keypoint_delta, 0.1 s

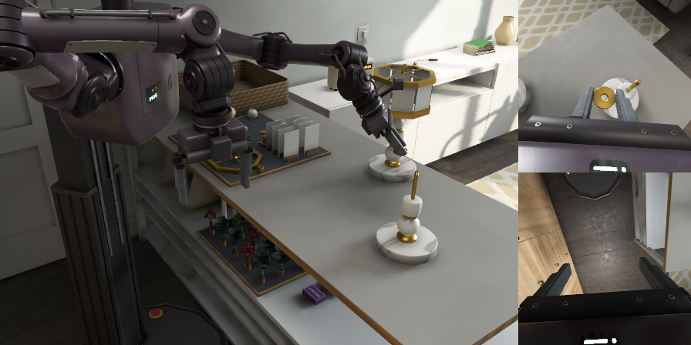R -83 473 808, 0 100 0, 88 0 47, 110. L 362 590 1213, 62 77 -13, -20 0 -98, 34. Base. Camera 1594, 0 48 88, 100 1 0

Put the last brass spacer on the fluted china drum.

R500500500 L514500464499498501500498482 B500500500
